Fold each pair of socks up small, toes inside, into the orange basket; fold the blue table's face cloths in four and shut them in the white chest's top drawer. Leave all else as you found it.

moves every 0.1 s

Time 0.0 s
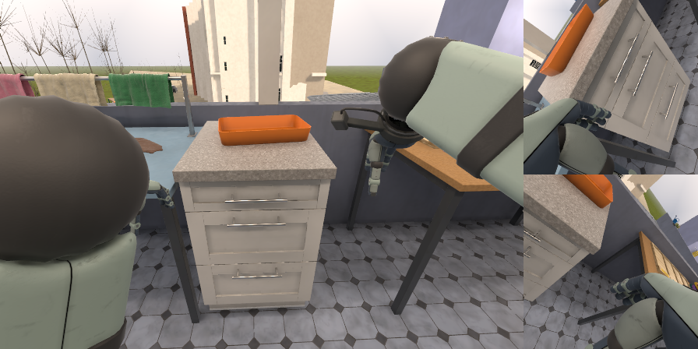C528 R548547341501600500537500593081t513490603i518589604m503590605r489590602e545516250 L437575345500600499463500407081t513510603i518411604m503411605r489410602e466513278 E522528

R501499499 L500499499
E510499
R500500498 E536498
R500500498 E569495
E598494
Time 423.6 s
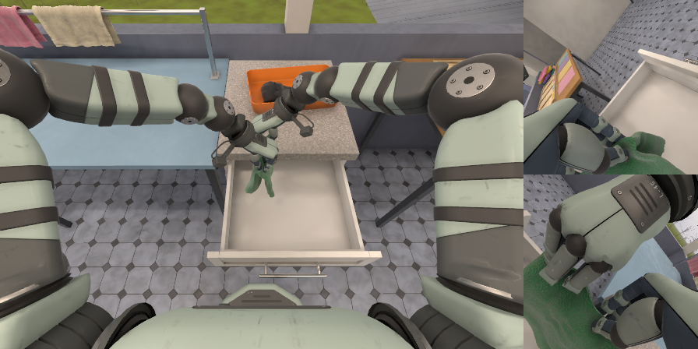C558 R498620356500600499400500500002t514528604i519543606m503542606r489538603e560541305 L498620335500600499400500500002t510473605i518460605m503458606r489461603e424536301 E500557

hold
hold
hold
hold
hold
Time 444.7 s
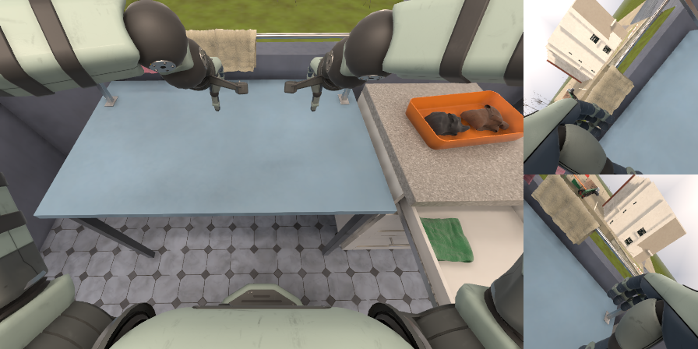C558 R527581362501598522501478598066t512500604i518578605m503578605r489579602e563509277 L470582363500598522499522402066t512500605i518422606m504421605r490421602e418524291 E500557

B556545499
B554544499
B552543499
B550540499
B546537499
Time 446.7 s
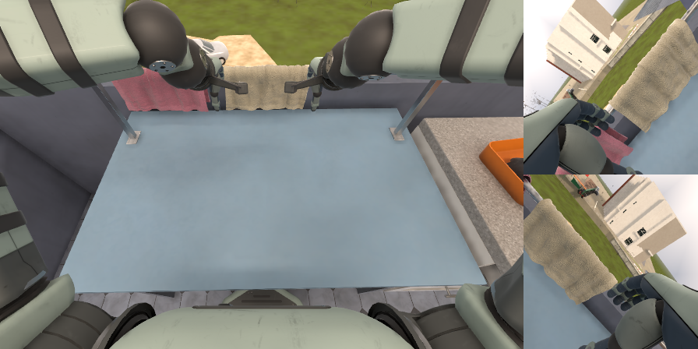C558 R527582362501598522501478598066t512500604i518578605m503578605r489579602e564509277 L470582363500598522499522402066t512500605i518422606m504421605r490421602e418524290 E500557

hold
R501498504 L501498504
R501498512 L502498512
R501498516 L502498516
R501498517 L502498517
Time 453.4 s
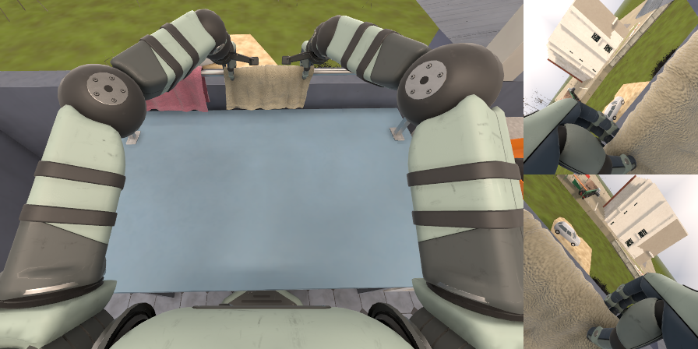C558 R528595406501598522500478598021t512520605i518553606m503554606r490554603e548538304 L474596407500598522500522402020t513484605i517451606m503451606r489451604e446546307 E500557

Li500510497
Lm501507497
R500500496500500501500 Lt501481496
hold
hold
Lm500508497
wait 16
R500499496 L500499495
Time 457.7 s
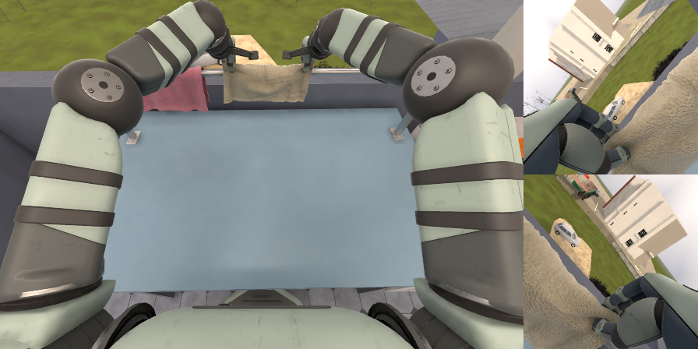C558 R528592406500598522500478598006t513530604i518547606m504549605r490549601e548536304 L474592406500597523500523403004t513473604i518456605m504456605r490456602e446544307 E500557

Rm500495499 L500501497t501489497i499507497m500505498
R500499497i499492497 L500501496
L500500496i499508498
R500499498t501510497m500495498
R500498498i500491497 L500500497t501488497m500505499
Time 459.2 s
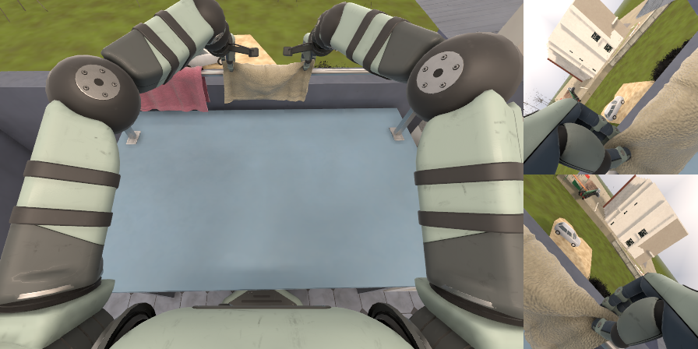C558 R528589405500598522500478598003t513530604i519546606m504546605r490549601e549535303 L474590405500598522500522402003t513474604i517458605m504459606r490456602e446542307 E500557

R500496497 L499496497
R500496497 L499496497
R500497498
L500498498
L500499498
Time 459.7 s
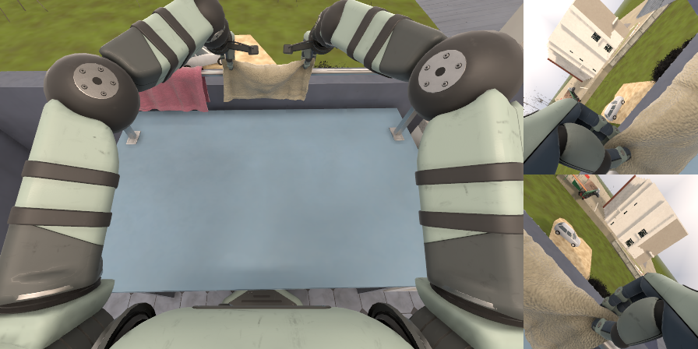C558 R528588405500598522500478598003t513530604i519546606m504546605r490549601e549534302 L474589405500598522500522402003t513474604i517458605m504459606r490456602e446542306 E500557

hold
hold
hold
L499499497
hold
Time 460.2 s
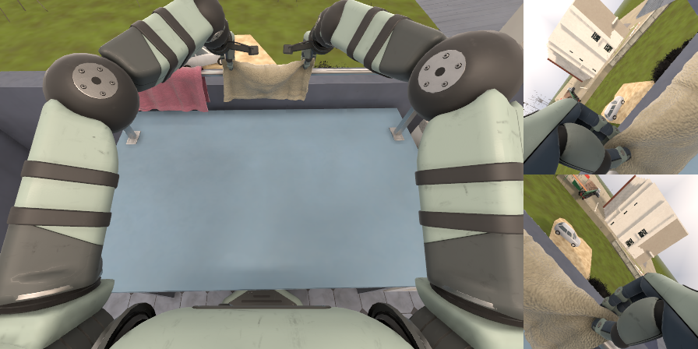C558 R528588405500598522500478598003t513530604i519546606m504546605r490549601e549534302 L474589405500598522500522402003t513474604i517458605m504459606r490456602e446542306 E500557

L499499497
hold
hold
hold
hold
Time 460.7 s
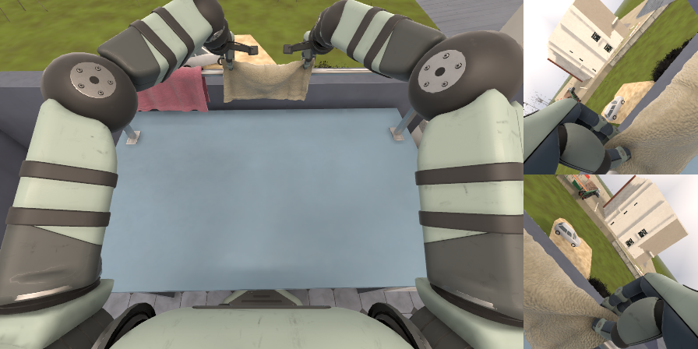C558 R528588405500598522500478598003t513530604i519546606m504546605r490549601e549534302 L473589405500598522500522402003t513474604i517458605m504459606r490456602e446541306 E500557

hold
hold
hold
hold
hold
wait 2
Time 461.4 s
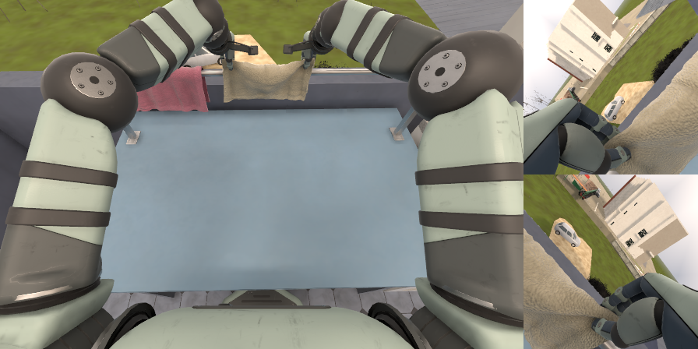C558 R528588405500598522500478598003t513530604i519546606m504546605r490549601e549534302 L473589405500598522500522402003t513474604i517458605m504459606r490456602e446541306 E500557

R500492495t502521492i498485494m500494498r500499500 L499493496t503476491i499514494m500508496r500502499
R500485493t504532483i497479489m500491495r500497499 L499486493t505465482i498521489m501512493r500503499
R501481490t504535480i497477488m500489495r500497499 L499481490t505462479i498523487m501513493r500504498e499495498
R501481488t504535479r500497499 L499481488i497523487
R501480487501500499500i497476487 L499480487t505462479
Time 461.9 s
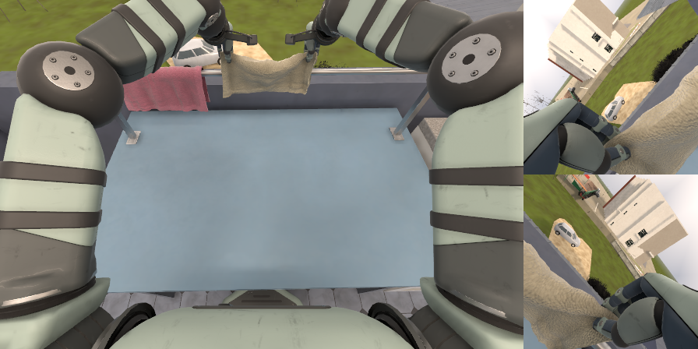C558 R529580401500598522500478598001t513531604i517546606m502544605r490545600e550529299 L473581402500598522500522402001t513473604i518458605m503459606r490460600e444538305 E500557

R500481486t505535479i498475487m502490494r500498500 L500481485i497524486m502513492
R500480482501500500500i498474487 L499480481501500500500
R500480478501500500500 L499480478m502514492
R501482475502500500500t505536479m503490495r500498500e512484485 L499482475502500500500t505462478
R501486473e514485485 L499487472502500500500
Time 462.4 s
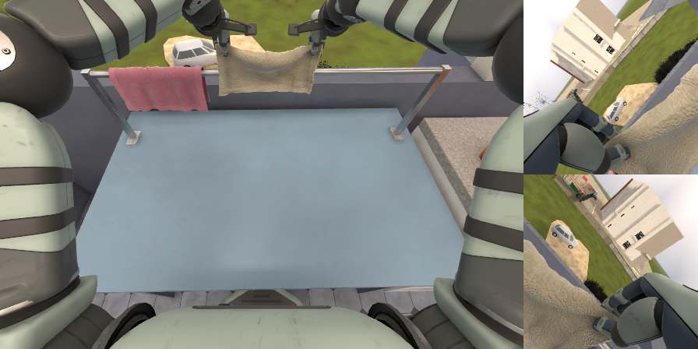C558 R529571391500597525500475597001t514531604i518546606m506544605r490543601e554519291 L473572391500597524500524403001t513473604i518458605m503460606r490460600e437529299 E500557

R501494470501500500500m501489495 L499495470t505461478
R500502467501500500500r501498499 L499502467501500500500
R500509465501500500500 L499509465502500500500
R500512467502500500500m499489494 L500512467
R500514476 L500515476501500500500e487504499
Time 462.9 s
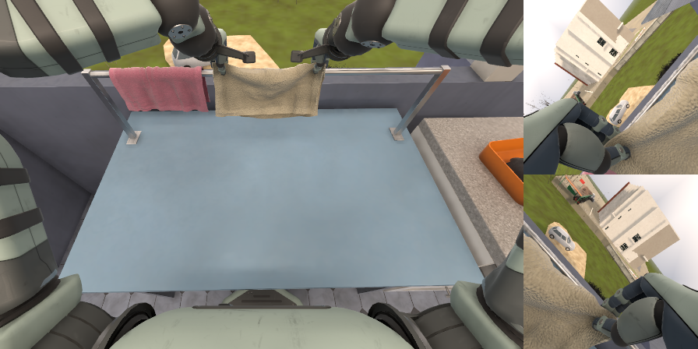C558 R529574375500596528500472596001t514531604i518546606m506543605r491541600e562512281 L473575375500596527500527404001t513472604i518458606m503460606r490460600e425524293 E500557

R501517486501500500500 L500518486
R501523495i497473486 L500524495500500500500
R500528500 L500528500501500500500
R500532501501500500500 L500531501
R500534500 L499533501
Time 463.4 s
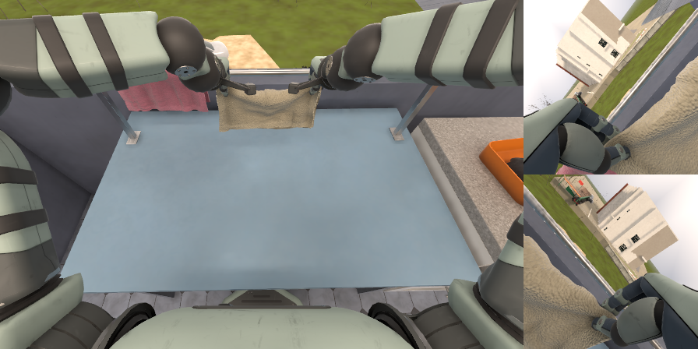C558 R529589374500596529500471596001t514531604i518546606m507543605r491541600e563514284 L473589374500596528500528404001t513472604i518458606m503460606r490460600e422528296 E500557

R500534500501500500500 L499533501501500500500
R500532501 L500532501
R501530502 L500530502
R501528503501500500500 L500528503
R500526505 L500526505e501519510
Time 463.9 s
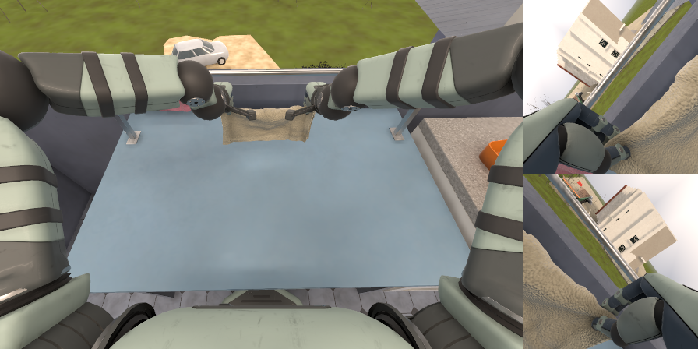C558 R529605376500595530500470595001t514531604i518546606m507543605r491541600e562522292 L473606376500596529500529404001t513472604i518458606m503460606r490460600e423536301 E500557

R500524506 L500525506
R500523506 L499523506
R500521507 L500521507
R500520507 L501519507
R500518507 L500518507501500500500
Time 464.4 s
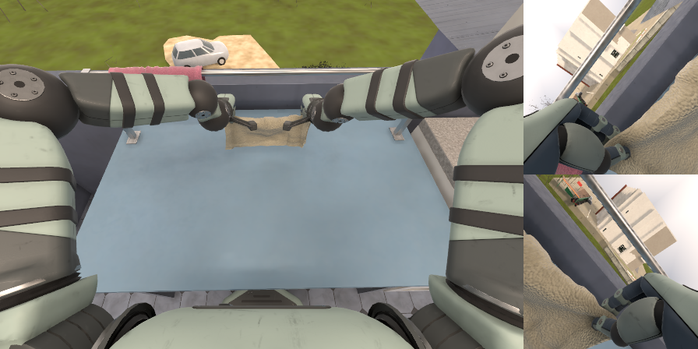C558 R529617380500595530500470595001t514531604i518546606m507543605r491541600e560530299 L473618380500596529500529404001t513472604i518458606m503460606r490460600e425544305 E500557

R500517507 L500517507
R500514506 L500514506
R500508503 L500508503
hold
hold
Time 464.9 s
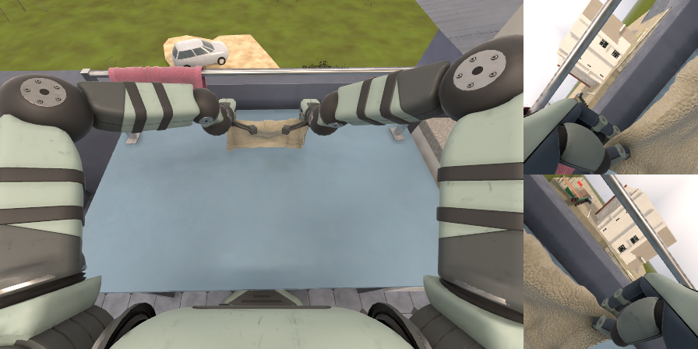C558 R529623382500595530500470595001t514531604i518546606m507543605r491541600e558535302 L473623382500595530500530405001t513472604i518458606m503460606r490460600e426548307 E500557

hold
hold
hold
R500499500 L500499500
L501499500
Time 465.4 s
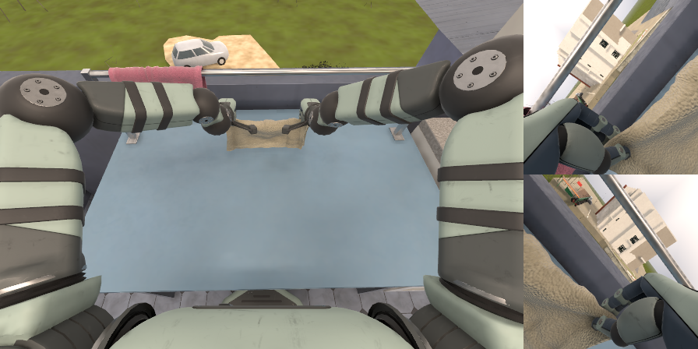C558 R529622383500595530500470595001t514531604i518546606m507543605r491541600e558535302 L473623383500595530500530405001t513472604i518458606m503460606r490460600e426548307 E500557

hold
L500499499
hold
hold
hold
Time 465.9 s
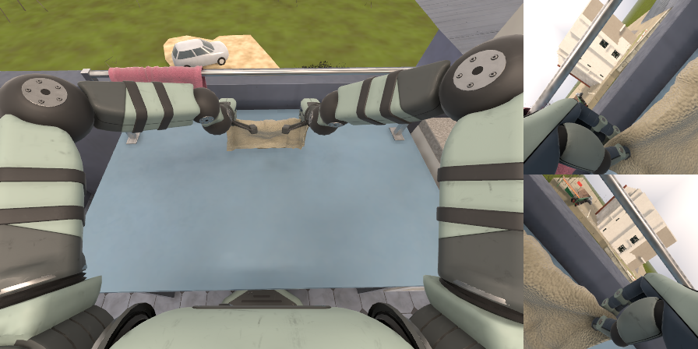C558 R529622382500595530500470595001t514531604i518546606m507543605r491541600e558535302 L473623383500595530500530405001t513472604i518458606m503460606r490460600e427548307 E500557

hold
hold
hold
hold
hold
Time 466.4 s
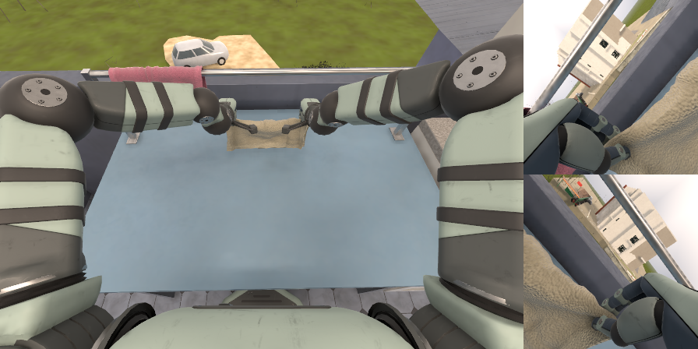C558 R529622382500595530500470595001t514531604i518546606m507543605r491541600e558535302 L473623383500595530500530405001t513472604i518458606m503460606r490460600e427548307 E500557

hold
hold
hold
hold
R500504499 L500504498
R501510498 L500510497
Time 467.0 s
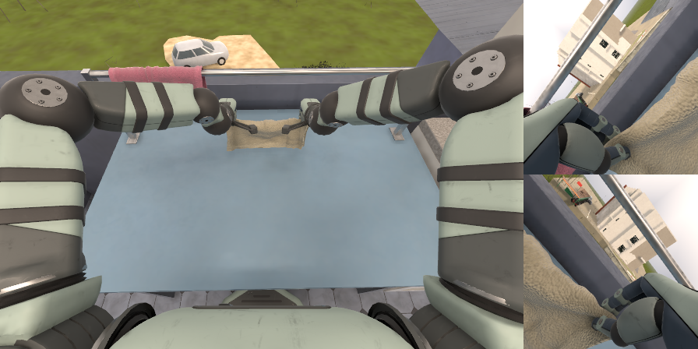C558 R529623383500595530500470595001t514531604i518546606m507543605r491541600e558536303 L473624383500595530500530405001t513472604i518458606m503460606r490460600e427548307 E500557

R501513497501500500500 L499513497501500500500
R501514496 L499513496
R501514495501500500500 L498514495502500500500
R501514495502500500500e503513506 L498514494
R501515493502500500500 L498515493502500500500e496513502
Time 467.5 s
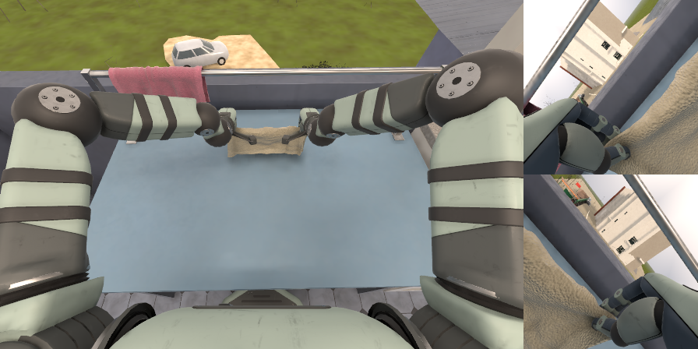C558 R530631381500595532500468595001t514531604i518546606m507543605r491541600e559541305 L472631381500595532500532405001t513472604i518458606m503460606r490460600e427552308 E500557

R501515492502500500500t504536478 L499516491502500500500e497513502
R501516490503500500500 L499516489503500500500
R500516487504500500500 L500515487503500500500
R500515484504500500500 L501514485503500500500
R500515482503500500500 L501515483504500500500
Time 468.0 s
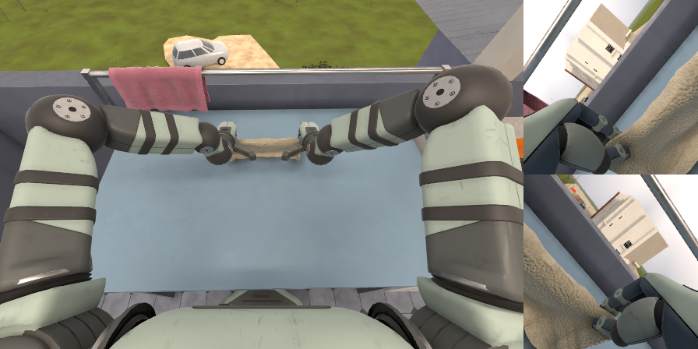C558 R530639376500593537500463593001t514531604i518546606m507543605r491541600e559546307 L472640376500593536500536407001t513472604i518457606m503459606r490460600e426558309 E500557

R500514482503500500500 L500515482504500500500
R500514483503500500500 L500514482503500500500
R500514482503500500500 L500514482503500500500
R500514481504500500500 L500514481503500500500
R500513480504500500500 L500513481503500500500
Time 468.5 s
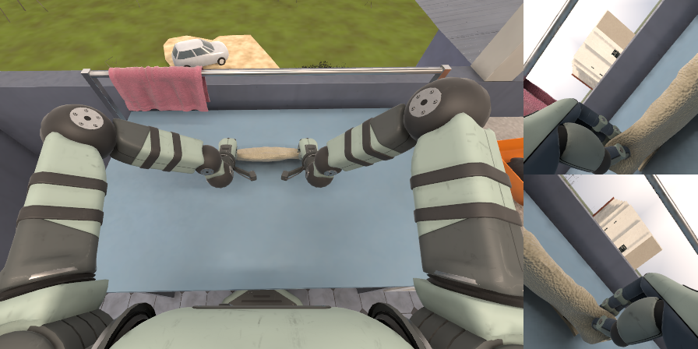C558 R530647367500591542500458591001t514531604i518546607m507543605r491541600e558551309 L472648367500591542500542409001t513472604i518457606m503459606r490460600e426563310 E500557

R500513480503500500500 L500512480504500500500
R500511480503500500500 L501512480504500500500
R500511480503500500500 L500512480503500500500
R500510480503500500500 L500511480503500500500
R500510480504500500500 L500509480503500500500
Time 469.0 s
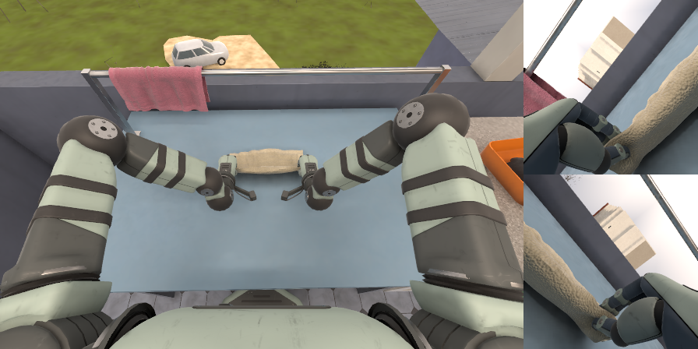C558 R530654357500588547500453588001t514531604i518546607m507543605r491541600e559559311 L472655357500588548500548412001t513472604i518457606m503459607r490460600e427569311 E500557

R500510481504500500500 L501509480503500500500
R500509481503500500500 L500509481503500500500
R500508481503500500500 L500508481503500500500
R500507481503500500500 L500507482503500500500
R500506482503500500500 L500506482503500500500
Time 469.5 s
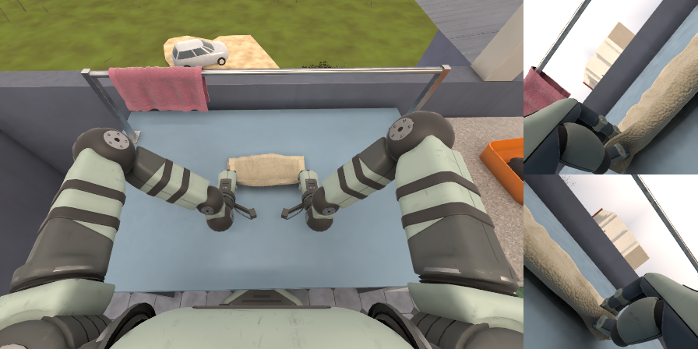C558 R530659347500585552500448585001t514531604i518546607m507543605r491541600e561568311 L472659347500585552500552415001t513472604i518457606m503459607r490460600e428576311 E500557

R500505483503500500500 L500506483503500500500
R500505485 L500505484
R500504485502500500500 L500504485502500500500
R500503486502500500500 L500503487502500500500
R500503488502500500500 L500503488502500500500
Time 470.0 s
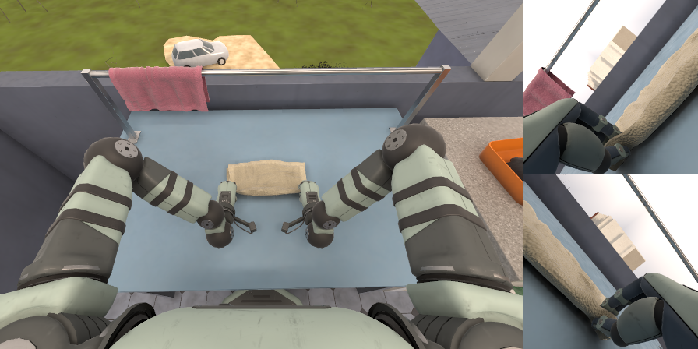C558 R530661340500583556500444583001t514531604i518546607m507543605r491541600e562574311 L472662340500583556500556417001t513472604i518457606m502459607r490460600e428581311 E500557

R500501493 L500501492
hold
L500500499
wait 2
Rt504534480i497475487m498490494r500501501 Lt505464480i497524487m502513492r500500501
Rt501521490i498486493m498496496r499506502 Lt503476490i498512494m501504496r500494502
Rt499502498i500503499m497507499r499509502 Lt500496498i500495499m500491499r500488502
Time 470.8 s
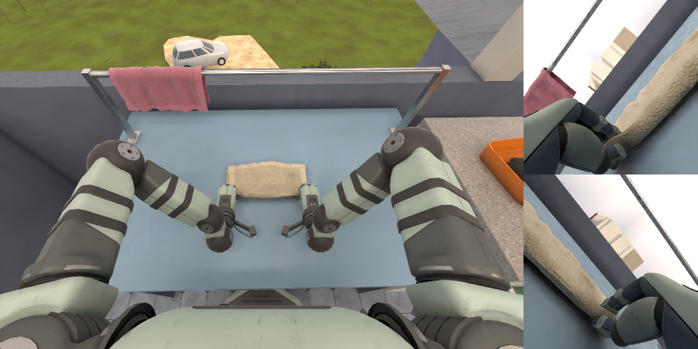C558 R530662338500583556500444583001t515531604i518546607m507544605r490543601e562575311 L472662338500583556500556417001t512472604i517457606m503458607r490458601e429582311 E500557

Rt498491501i500511500m497510501r499512501 Lt500506500i501487500m500488500r500485501
Rt498489501i500510499m498512501r500511501 Lt501508501i503486500m501487499
Rt498489501i499509499m498509501 Lt500509501i502489499m501490499r500494500
Rt499496500i500503499m499504500 Lt500504500i501497499m500495499
Ri500499500 Lt500502500i500501500m500499500
